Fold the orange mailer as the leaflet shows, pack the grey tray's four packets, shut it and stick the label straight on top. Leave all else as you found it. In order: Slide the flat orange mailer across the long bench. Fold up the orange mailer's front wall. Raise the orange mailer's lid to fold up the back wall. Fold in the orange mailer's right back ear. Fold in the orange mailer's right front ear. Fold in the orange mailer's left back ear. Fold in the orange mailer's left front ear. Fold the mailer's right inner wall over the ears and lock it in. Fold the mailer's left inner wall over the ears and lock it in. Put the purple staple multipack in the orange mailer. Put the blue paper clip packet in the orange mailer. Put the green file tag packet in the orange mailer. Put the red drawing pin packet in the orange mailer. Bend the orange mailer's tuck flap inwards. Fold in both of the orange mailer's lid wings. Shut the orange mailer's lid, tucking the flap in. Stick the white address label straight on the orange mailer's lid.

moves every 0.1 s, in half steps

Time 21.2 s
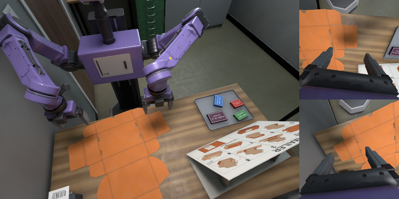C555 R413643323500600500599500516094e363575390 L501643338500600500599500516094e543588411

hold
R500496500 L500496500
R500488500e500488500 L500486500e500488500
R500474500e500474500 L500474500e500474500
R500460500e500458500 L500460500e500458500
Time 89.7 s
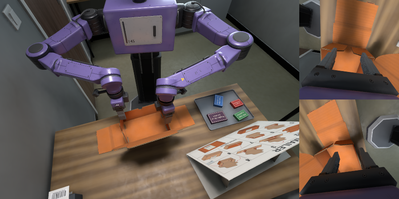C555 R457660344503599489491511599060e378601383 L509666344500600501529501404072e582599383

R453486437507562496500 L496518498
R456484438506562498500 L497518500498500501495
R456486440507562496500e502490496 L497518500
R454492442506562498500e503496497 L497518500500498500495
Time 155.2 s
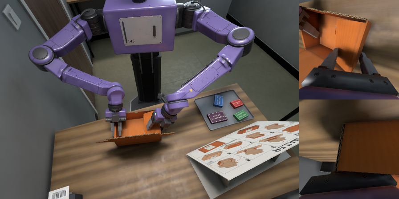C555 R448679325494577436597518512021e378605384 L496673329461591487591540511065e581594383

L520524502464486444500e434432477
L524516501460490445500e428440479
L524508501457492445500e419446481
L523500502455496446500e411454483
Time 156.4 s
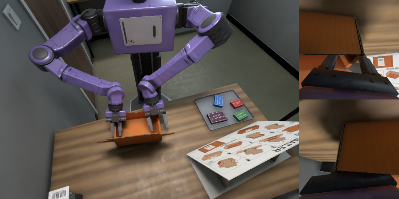C555 R448679325494577436597518513021e378605384 L502675331522576439598481512065e552577376

L502502499500500500460
L503502497502500499460
L509504495502498499467
hold
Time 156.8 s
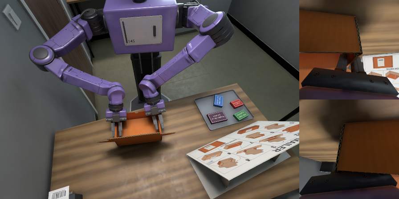C555 R449679325494577437597518513021e378605384 L503674331520576439598483511016e553577377

hold
hold
R497512497498500501529 L500506497501498492497
L500508497
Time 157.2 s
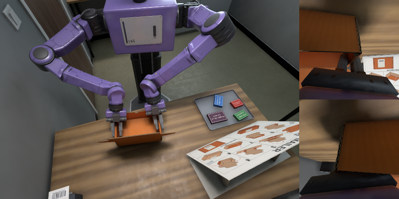C555 R449679325494577437597518513039e379605384 L503674331519577438598485511016e554577377

R497510497 L500510497
R497498497 L500520497502498493508
R497480497 L499530498
R497452497 L499540498500498497508
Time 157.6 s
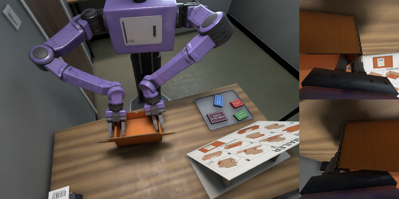C555 R449678325493577437597519513050e378604384 L503675331521576438598482511018e552577376

R498422494 L499548498503498497508
R493400498512502498500e482454513 L499546498503498497508
R484394503527504495500e477446519 L499538498503498497508e488530492
R456418519545506494500e461452535 L500532497
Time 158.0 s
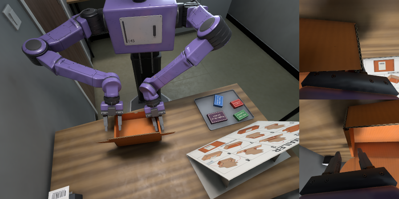C555 R448664325493579439598518513050e375596386 L503679331520576439598483511021e551580375

R426452536555506491500e454464548 L500530497499498496508
R403476546562506490500e443482560 L500526497498500494500
R397486551564506489500
R396490553562506490500
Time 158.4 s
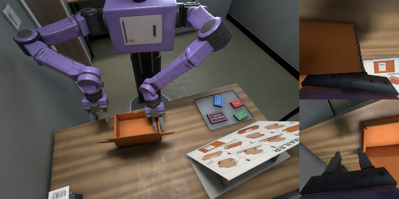C555 R432654334496596472599508514050e366592395 L503680331521578440598483511021e552580375

R403494549559506490500
R433496532542504494500 L499516496
R466498512 L499510496
R492502499507500499500 L499508496
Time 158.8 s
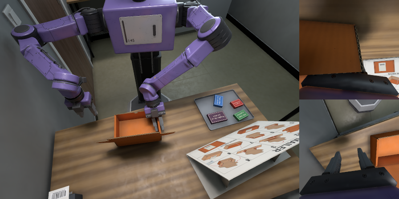C555 R419653340500600499599500512050e362591401 L503680331521578441598483511021e552580375

R497502497
hold
hold
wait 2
R498502494
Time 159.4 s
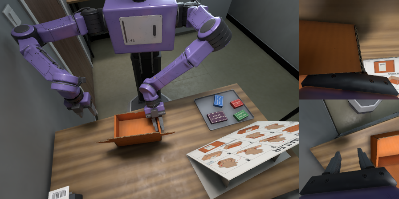C555 R419653340500600500599500512050e362591401 L503680331521578441598482511021e552580375

hold
hold
R499504498
hold
hold
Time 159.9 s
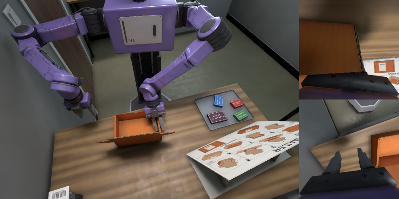C555 R419653340500600500599500512050e362591401 L503680331521578441598482511021e552580375

L499502496
L502498496
L517498499
L535500502497502497500
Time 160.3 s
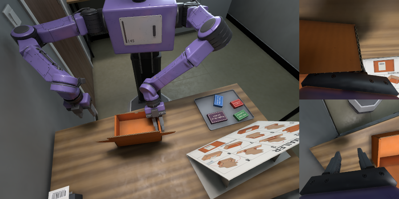C555 R418653340500600500599500512050e362591401 L504679331521577440598482511021e552579375

L548502504499504498500e538494508
L549502506500506497500e542496510
L534502506
hold
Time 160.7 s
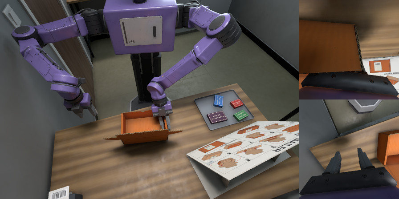C555 R419653340500600500599500512050e362591401 L511679332519577439598483509021e559578377

hold
L502502499497500497500
R500500500
hold
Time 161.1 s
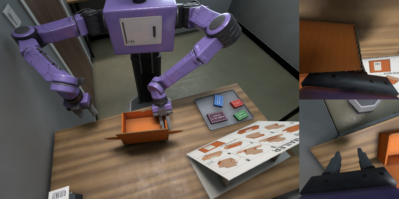C555 R419653340500600500599500512050e362591401 L511679332519577439598482509021e560578377

L502502499497500497540
L502502499497500497540
L502502499499500498540
L501504502499500498514
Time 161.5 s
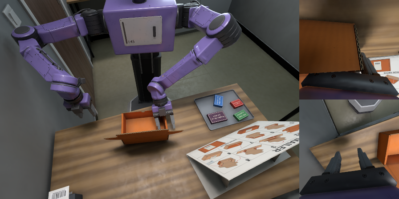C555 R419653340500600500599500512050e362591401 L512679332519577439598482508068e559578377

hold
L500502503499500498500
L498500501
L500490500
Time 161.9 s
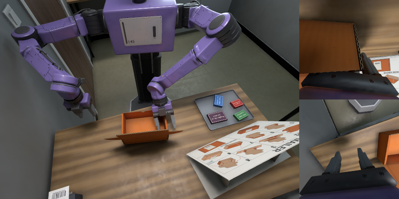C555 R419653340500600500599500512050e362591401 L512679332520577439598481508068e559578377

L500472500
L500444500
L500420500501500502500
L500412500515498506500e541448531
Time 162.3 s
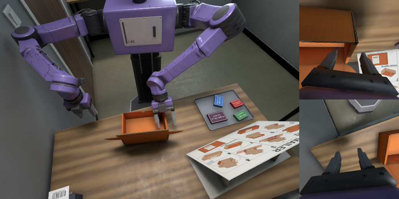C555 R419653340500600500599500512050e362591401 L512668332519577439598482508068e561572380

L503416500532496510500e554458533
L509428508544496515500e564474533
L515442518551496518500e565486532
L524460535555494519500e565502529
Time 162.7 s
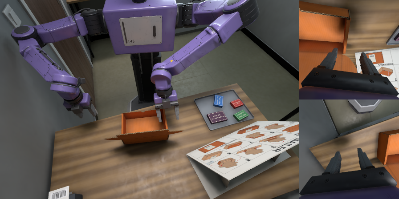C555 R419653340500600500599500512050e362591401 L513657333514590459599488507068e572566386

L531476547556494521500e562516524
L535486552556494521500e560522523
L544492547552496519500e556528521
L571504517539498512500e556530524
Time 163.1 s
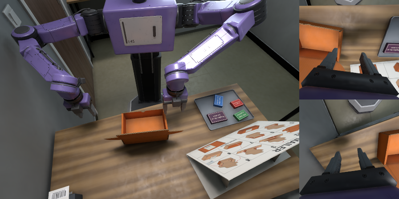C555 R419653340500600500599500512050e362591401 L519653342503600491600498508068e583569391

L601514484521504506500e559536527
L606518474507524502500e560536531
L595516486502546499500e557536534
L582512502499560498500
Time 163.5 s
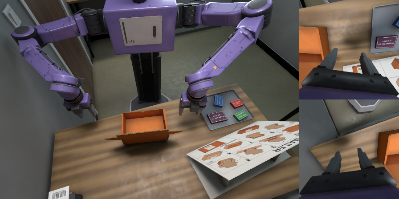C555 R419653340500600500599500512050e362591401 L536655340499600500600501495068e593575396

L576510510499566498500
L574508514499566498500
L575508516500566500500
L575508516500566500500
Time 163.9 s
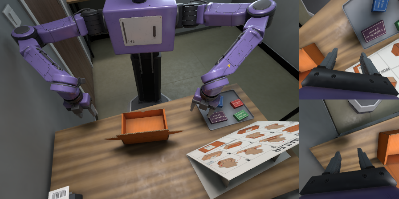C555 R419653340500600500599500512050e362591401 L552657342499600500587501451068e602580404

L575510516502566499500e540532548
L572512515500566497500e535534546
L572516515499566498500
L570524512499566498500
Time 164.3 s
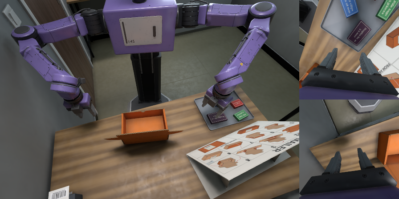C555 R419653340500600500599500512050e362591401 L565660345499600500559500419068e609586413

L567536512500564500500
L562552509500560500500
L555562507500552500500
L535548505499534498500
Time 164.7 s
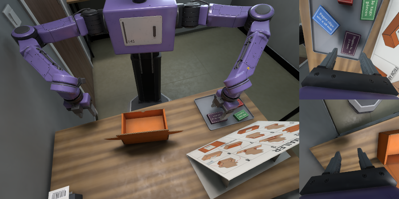C555 R419653340500600500599500512050e362591401 L576669347499600500527501404068e612591419

L515524503499516498500
hold
hold
L500498500
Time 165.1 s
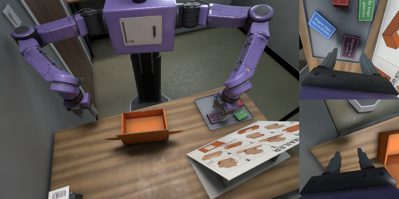C555 R419653340500600500599500512050e362591401 L577671347500600500523500403068e613592420

hold
hold
L503526500502502499500
L507552502
L507562502
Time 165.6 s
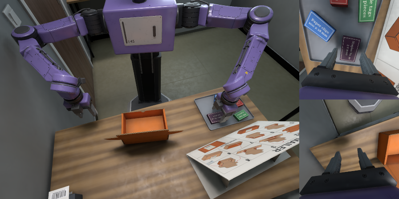C555 R419653340500600500599500512050e362591401 L578675347500600500522500403068e612593418

L506550501
L502534499
L500520500
L500510500
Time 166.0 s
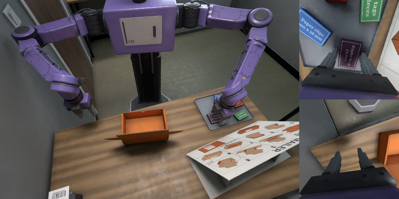C555 R419653340500600500599500512050e362591401 L578682347500600500522500402068e612594417

hold
hold
hold
L500498500500500500497
hold
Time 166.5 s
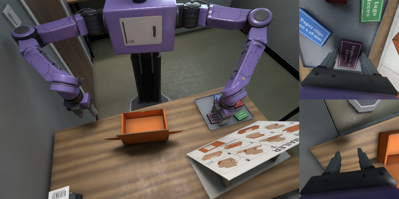C555 R419653340500600500599500512050e362591401 L578683347500600500522500402065e612594417

hold
L500500500500500500497
hold
L500500500500500500497
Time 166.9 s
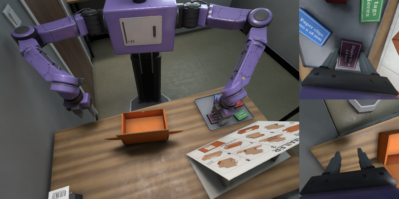C555 R419653340500600500599500512050e362591401 L578682347500600500522500402059e611594416

hold
L500500500500500500497
hold
L500500500500500500497
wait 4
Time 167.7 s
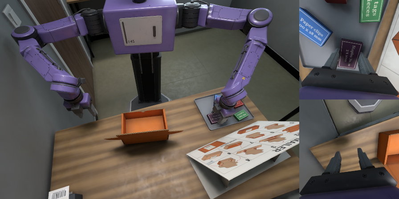C555 R419653340500600500599500512050e362591401 L578683347500600500522500402055e611594416

L500478500e506500513
L498452501e508496519
L497408500e509488524
L487378497500502500500
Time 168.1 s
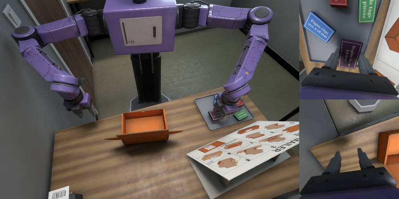C555 R419653340500600500599500512050e362591401 L578672347500600500522500402055e613594419

L451380491500504500500
L408406483
L372444477502506499500
L355472472e444462411
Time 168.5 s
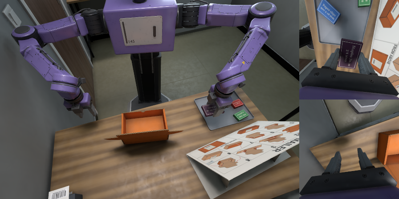C555 R419653340500600500599500512050e362591401 L561656344501600500519500402055e609587414

L349490475501506502500e432470406
L347496476500506503500e422478406
L349498477500506503500e412480409
L347500479498506501500e403484414
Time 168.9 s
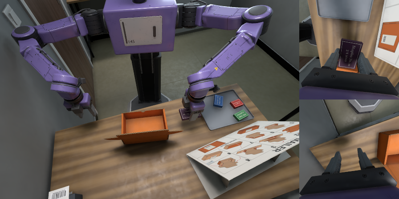C555 R419653340500600500599500512050e362591401 L534655339500600501516501401055e596581396

L344500481e395488421
L344502484498506501500e388494427
L345502486e381500435
L346502487500506503500e376504444
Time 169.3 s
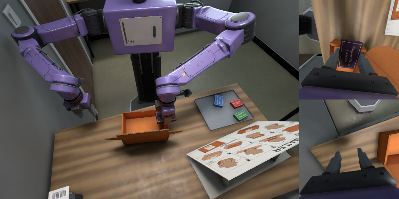C555 R419653340500600500599500512050e362591401 L506656335501600501513500401055e576580382

L346504487500506503500e371510454
L346510487498506501500e367518465
L358536488e372536474
L379566489
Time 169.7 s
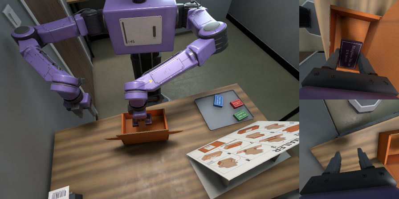C555 R419653340500600500599500512050e362591401 L482658333501600501510501400055e552583375

L421606493
L462626495e451580494
L493610498e479564497
L502572499e492542499
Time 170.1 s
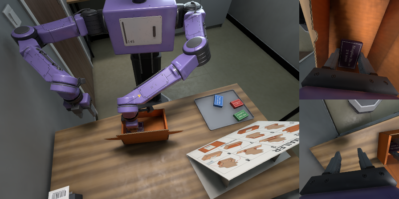C555 R419653340500600500599500512050e362591401 L472679332501600501510501400055e539595373

L503536497
L500518500
L500506500
hold
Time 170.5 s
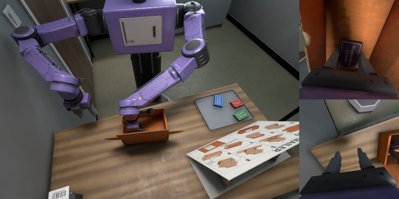C555 R419653340500600500599500512050e362591401 L472683332500600500510500400055e539598373

hold
hold
hold
L500498500500500500513
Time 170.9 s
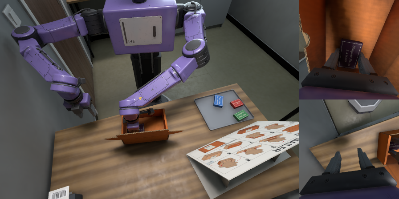C555 R419653340500600500599500512050e362591401 L472683332500600500510500400055e539598373

L500488500
L500444500
L503396500e523444502
L523366502
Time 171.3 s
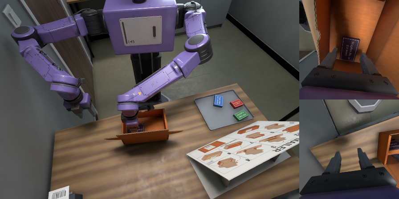C555 R419653340500600500599500512050e362591401 L472671332500600500510500400068e541593373

L548372504500498500500
L589408507502488499500e590436514
L623448510503474500500e613454521
L645482512503464500500e625468529
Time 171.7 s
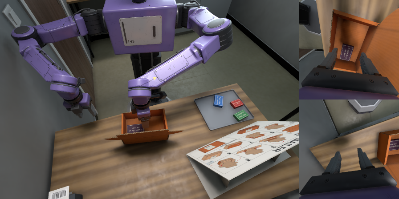C555 R419653340500600500599500512050e362591401 L488656334500600500519500402068e555581376

L652496514503458500500e626474539
L652500514502456499500e619482547
L651500515502454499500e617488556
L649502520502454499500e610492564
